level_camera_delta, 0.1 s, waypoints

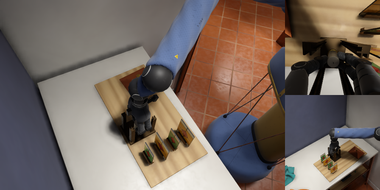R 26 882 400, 1 100 -1, 49 -1 -87, 25, tips 0 -25 176, 15 23 178, -15 23 178. Base. Camera 960, 4 85 52, 100 -5 0

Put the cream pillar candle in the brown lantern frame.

R500493500501500501509t500495500i500505500m500505500
